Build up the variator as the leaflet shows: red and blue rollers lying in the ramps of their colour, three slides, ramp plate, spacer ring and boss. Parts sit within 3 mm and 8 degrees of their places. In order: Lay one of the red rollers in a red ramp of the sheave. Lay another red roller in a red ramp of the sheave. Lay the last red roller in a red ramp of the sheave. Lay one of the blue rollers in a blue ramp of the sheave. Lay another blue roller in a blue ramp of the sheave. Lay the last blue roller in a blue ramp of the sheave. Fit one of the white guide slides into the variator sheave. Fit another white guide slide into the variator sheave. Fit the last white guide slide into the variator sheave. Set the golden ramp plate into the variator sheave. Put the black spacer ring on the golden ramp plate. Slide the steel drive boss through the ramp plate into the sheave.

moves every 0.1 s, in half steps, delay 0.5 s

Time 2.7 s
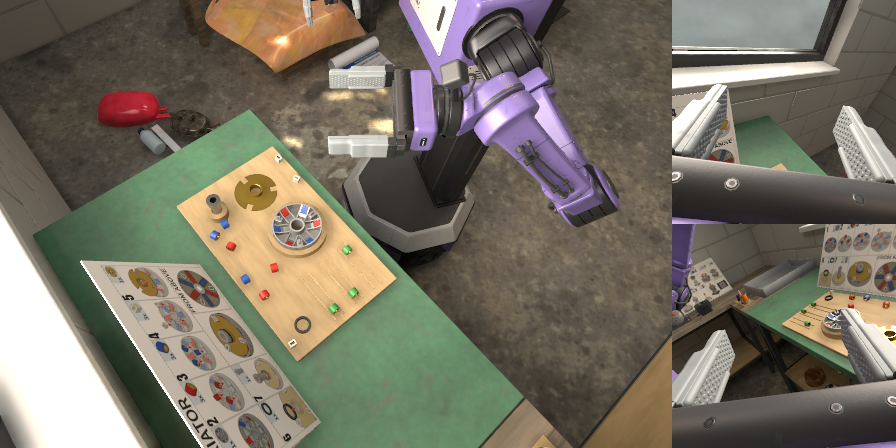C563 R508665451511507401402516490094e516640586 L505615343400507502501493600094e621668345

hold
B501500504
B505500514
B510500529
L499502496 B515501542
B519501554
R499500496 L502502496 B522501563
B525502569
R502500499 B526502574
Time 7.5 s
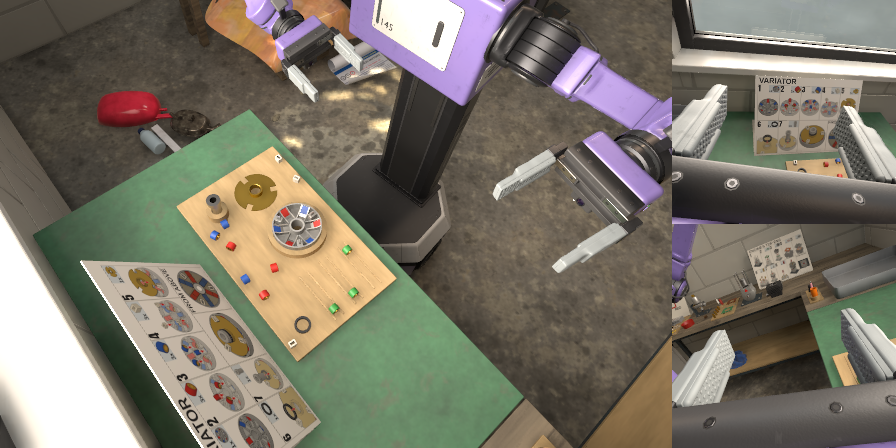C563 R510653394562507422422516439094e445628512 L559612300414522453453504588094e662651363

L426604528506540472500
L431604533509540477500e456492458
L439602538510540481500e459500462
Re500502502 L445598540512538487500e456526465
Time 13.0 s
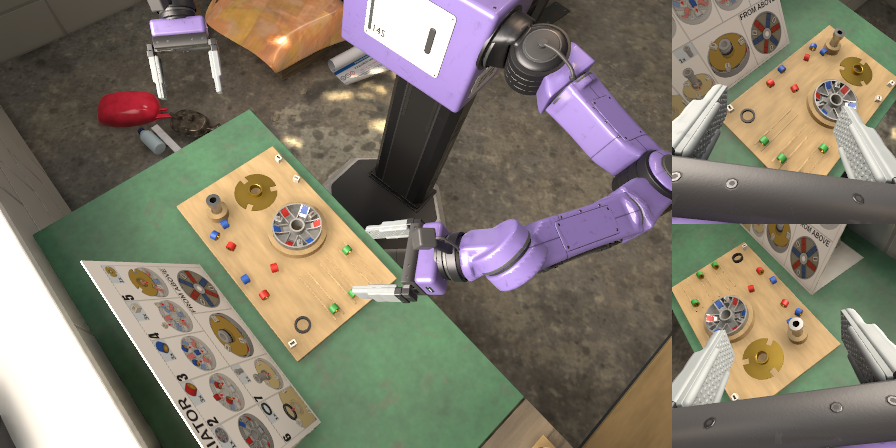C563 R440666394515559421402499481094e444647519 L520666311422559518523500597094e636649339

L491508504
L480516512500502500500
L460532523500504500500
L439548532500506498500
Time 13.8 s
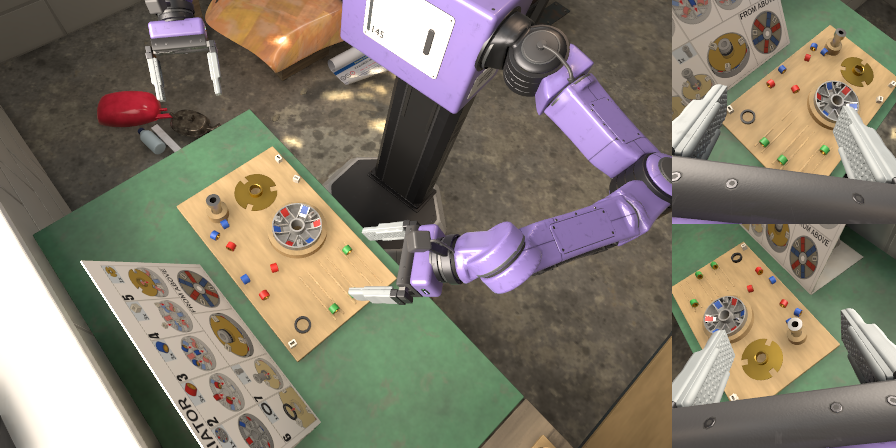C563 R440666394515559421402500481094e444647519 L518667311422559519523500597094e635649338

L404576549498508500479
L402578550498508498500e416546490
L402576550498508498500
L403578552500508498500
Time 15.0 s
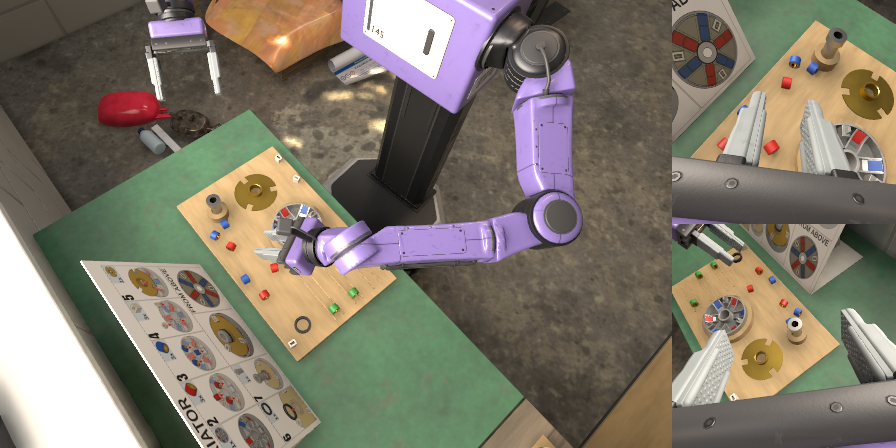C563 R440666394515560421402500481094e444647519 L474702335427561530537499593033e597668332

L483526506500500500500
hold
hold
hold
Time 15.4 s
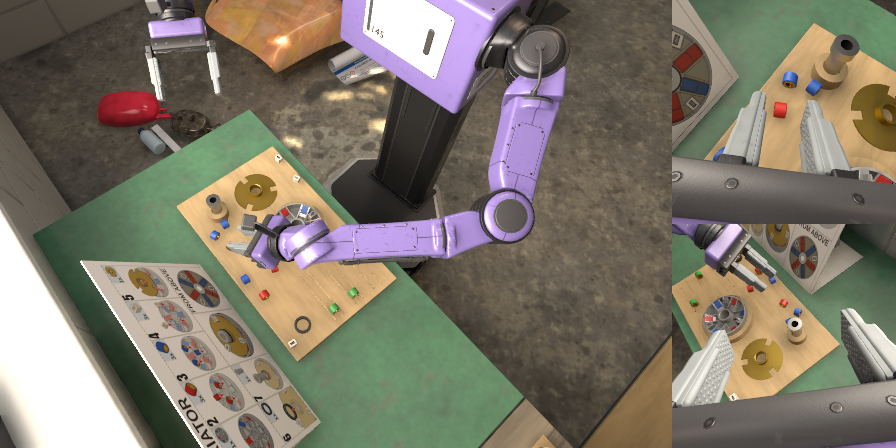C563 R440666394515560421402500481094e444647519 L458715343428562533541500591033e581673337

hold
L498506500
L494514501500498500500
L491524504500496500500
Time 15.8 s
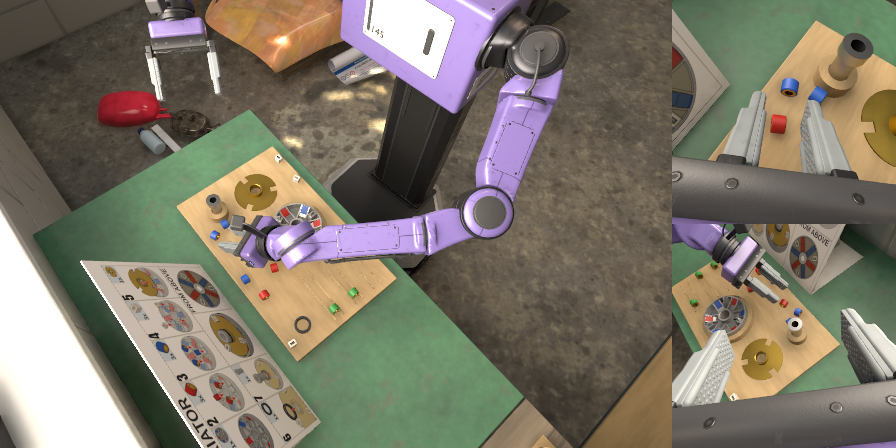C563 R440666394515559421402500481094e444647519 L454721346429562533542500591033e575676340

L487530505
L489530504498496500500
L491526504
L495516503
L498506500500498500500
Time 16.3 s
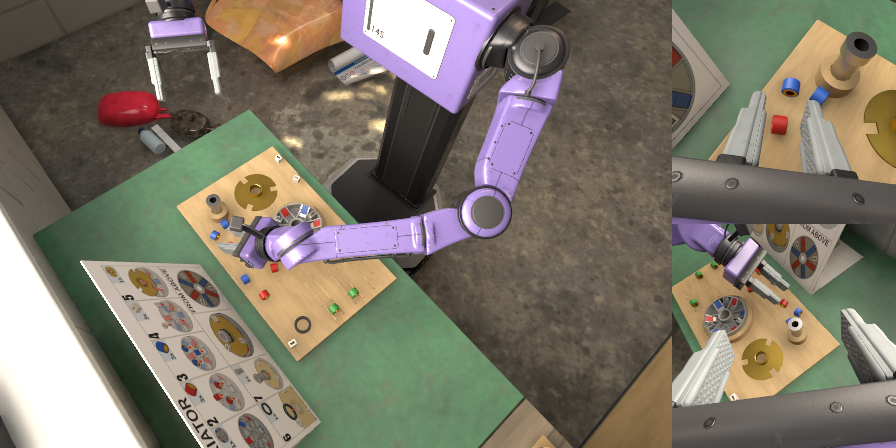C563 R440666394515559421402500481094e444647519 L453722346428562533542500591033e575676340

hold
L500500500500500500480
hold
hold
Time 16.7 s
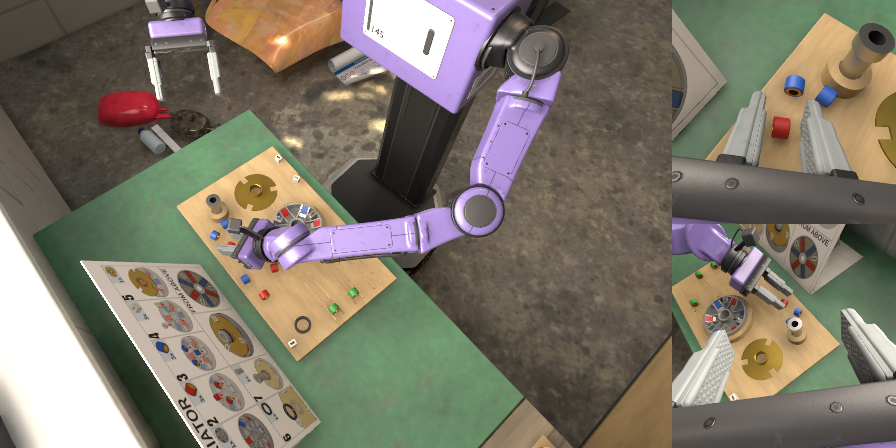C563 R440666394515559421402500481094e444647519 L451727346428562531540500592033e573678342

hold
hold
hold
L500488500
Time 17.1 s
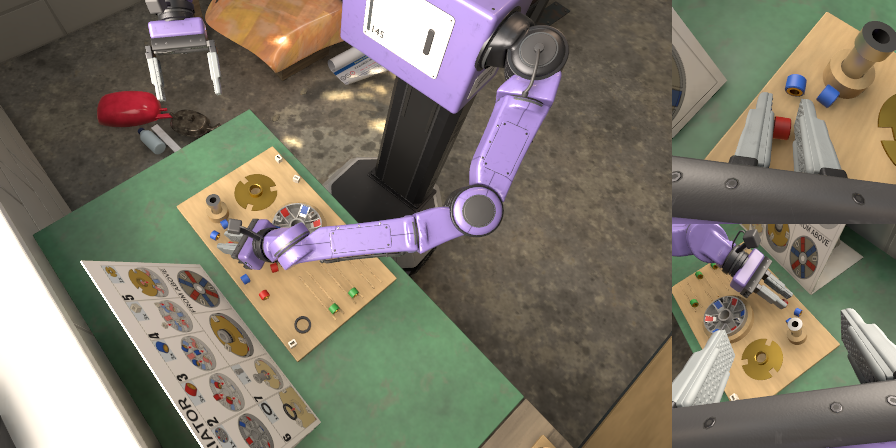C563 R440666394515559421402500481094e444647519 L451727347428562531539500592015e573678342

L502472502500498498500
L517450504500492498500
L539438510499484494500e552474468
L569450518500474492500
L593470525499464488500
L609488530499458486500
L613494533499456486500
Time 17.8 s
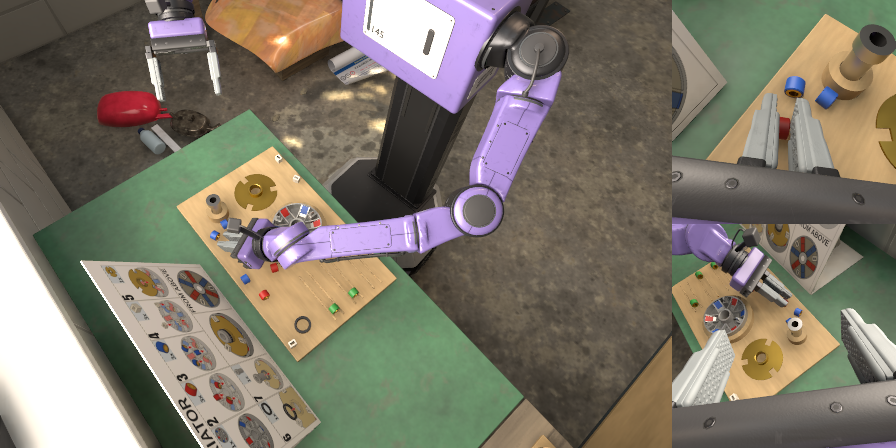C563 R440666394515559421402500481094e444647519 L451726347428562531539500592015e573677342

L615496532499456486500e589494493
L615498532499456486500
L609500530499456486500
L598506526499460488500
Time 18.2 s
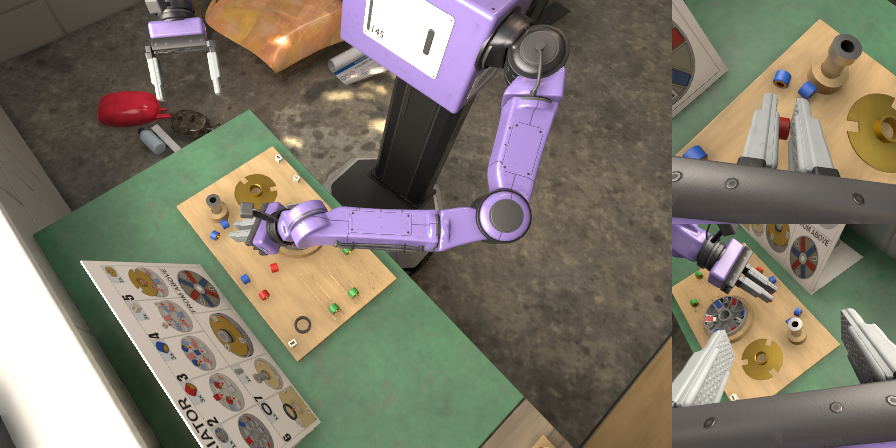C563 R440666394515559421402500481094e444647519 L461717349427566521527500596015e584673336

L567516516500472490500
L537526510
L515522503
hold
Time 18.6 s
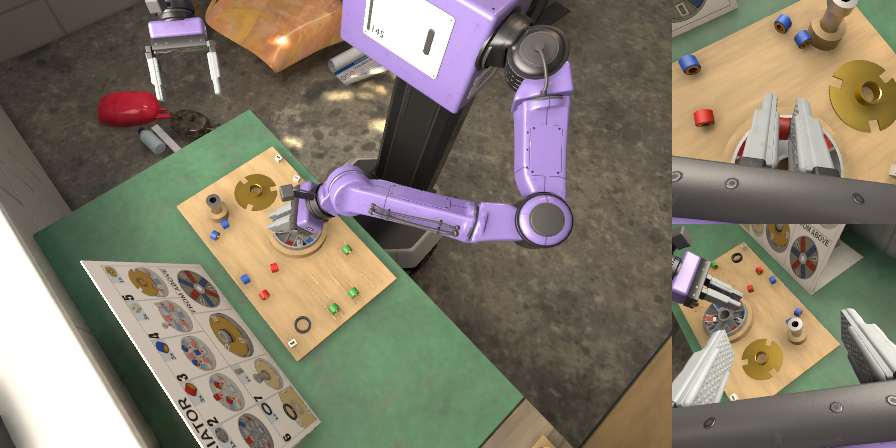C563 R440666394515559421402500481094e444647519 L480716354430571502502499600015e600671333

hold
hold
hold
hold
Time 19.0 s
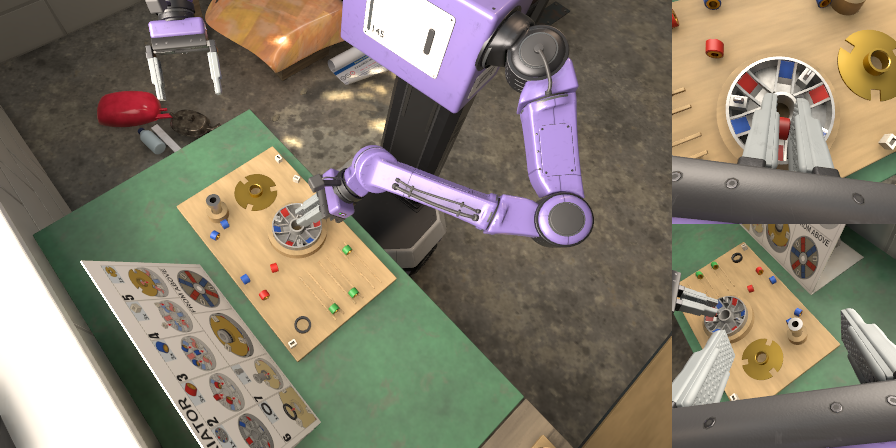C563 R440666394515559421402500481094e444647519 L493718357435575489483500599015e607671334

L500504500
L500506500
L500510502
L500514502
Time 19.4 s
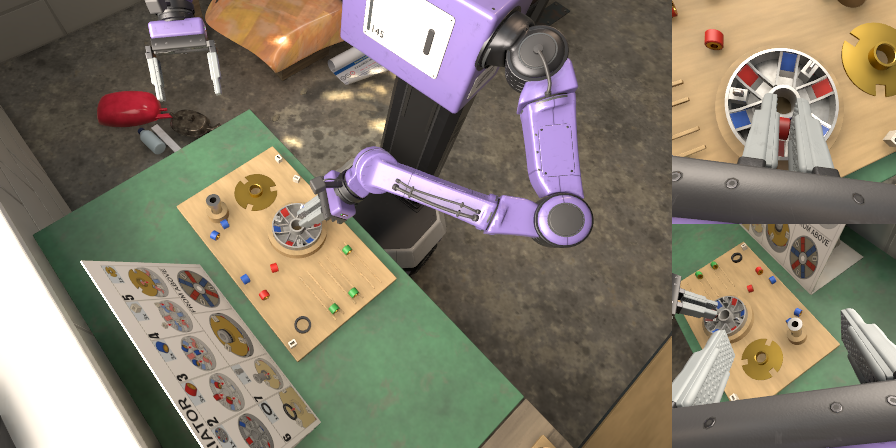C563 R440666394515559421402500481094e444647519 L493720357435576489483500599015e607671334

L500514500
L500514498
hold
hold
hold
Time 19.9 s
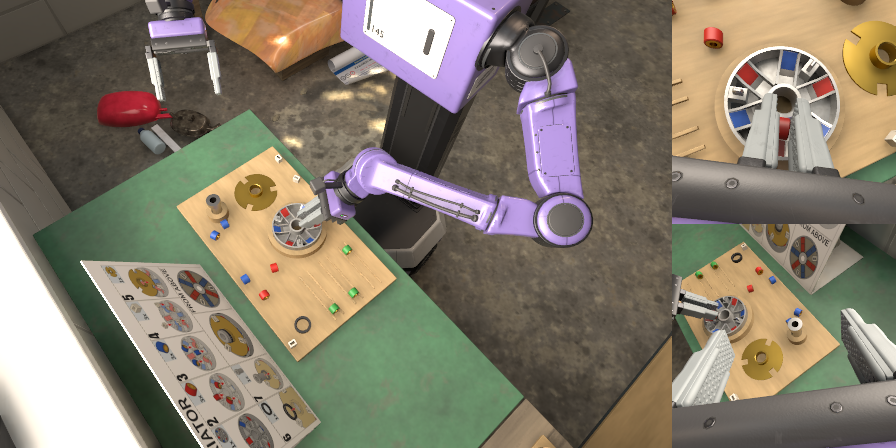C563 R440666394515559421402500481094e444647519 L493721357436576489483500599015e607672334

hold
L502500500500500500503
hold
hold
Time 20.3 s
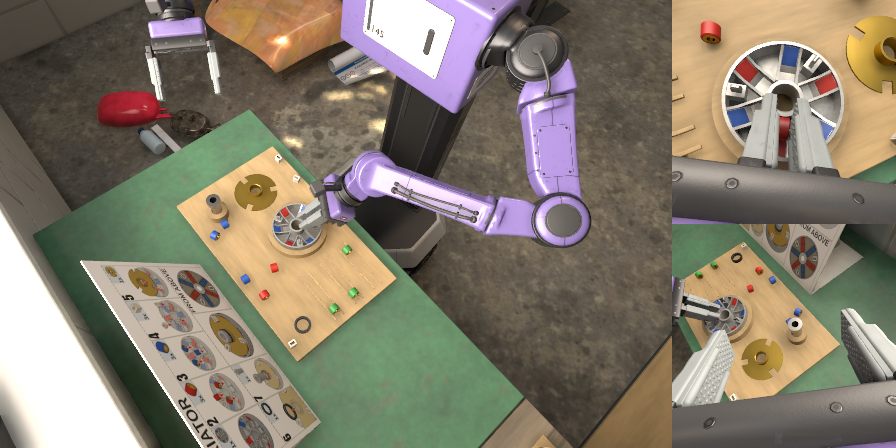C563 R440666394515559421402500481094e444647519 L493723357436576489483500599015e607672334

hold
L500492500
L500480500
L493466487498494502500
L482458463497486505500
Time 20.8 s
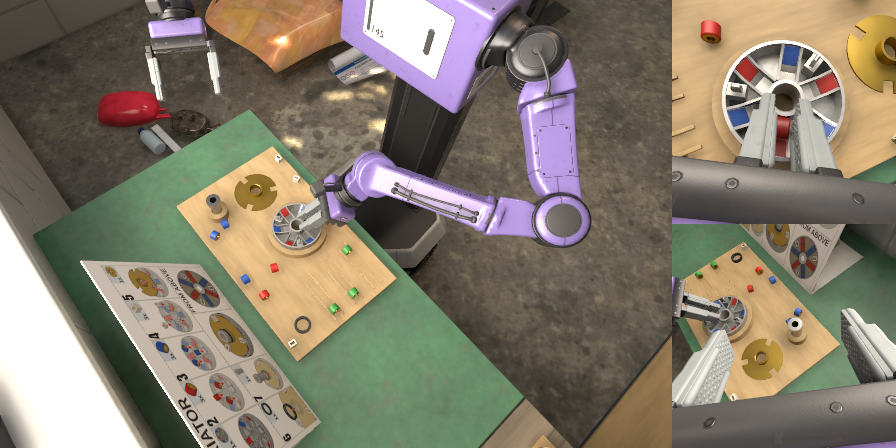C563 R440666394515559421402500481094e444647519 L494723357436576489483500599018e607672334

L469464431496476509514e487502499
L456480401495468513500
L450494382495462515500
L448502372493458516500
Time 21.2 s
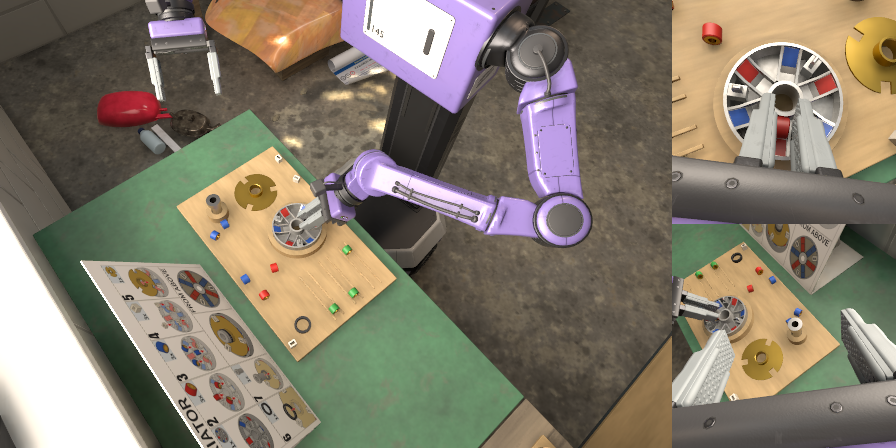C563 R440666394515559421402500481094e444647519 L494721357436576489483500599018e607672334

L448506374493458516500
L450508382493460516500
L457514405494468511500e457526511
L470522437495480507500
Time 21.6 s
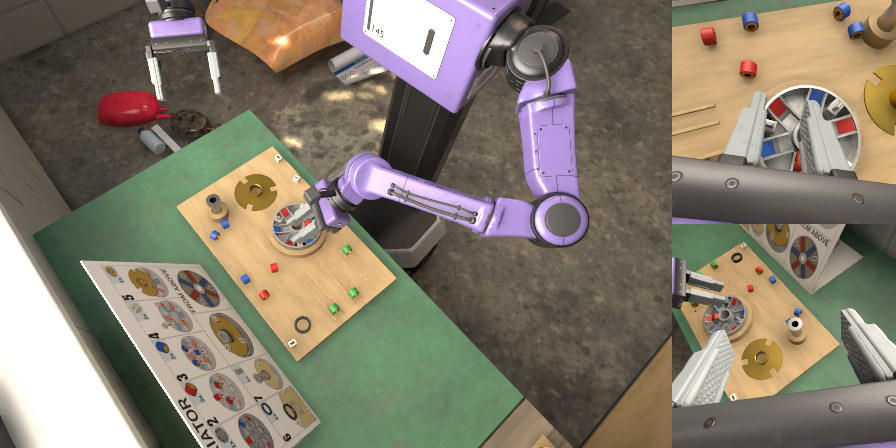C563 R440666394515559421402500481094e444647519 L488716345434572478469501595032e605671334

L483524467
hold
L497506497
hold
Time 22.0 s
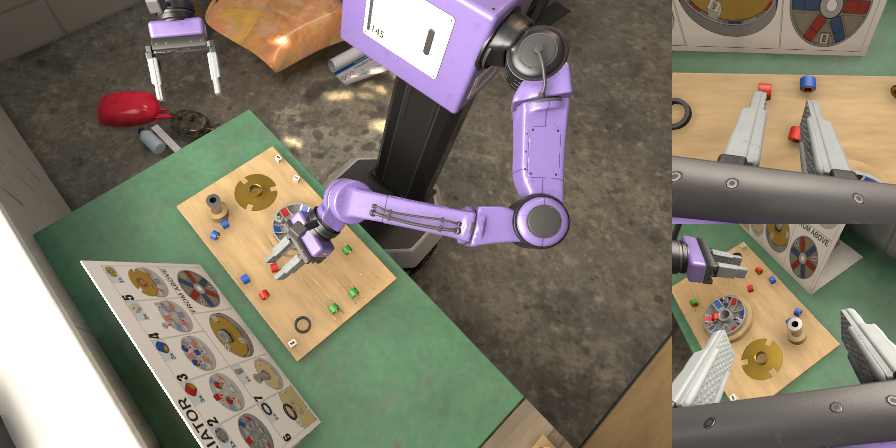C563 R440666394515559421402500481094e444647519 L478717323436564459446500584032e596675335

hold
L498508498
L495516497500498500500
L492526493500496500500
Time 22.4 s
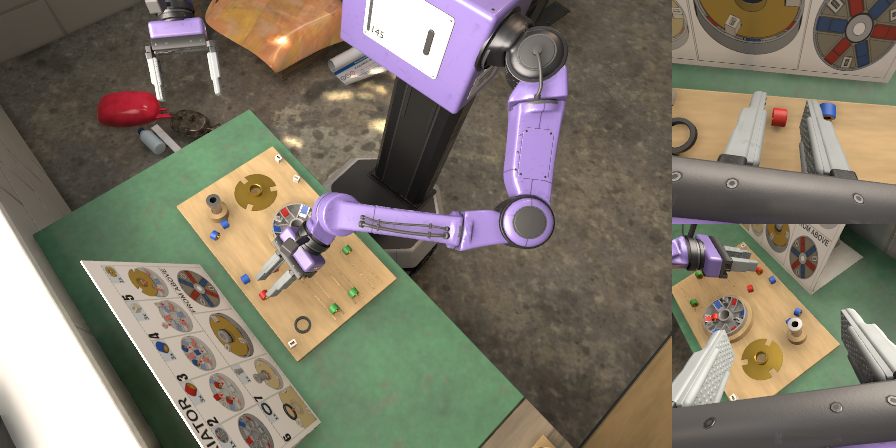C563 R440666394515559421402500481094e444647519 L476720319436563455443500582032e594677336

L488530492
L488530492500496500500
L490524494
L495516497
hold
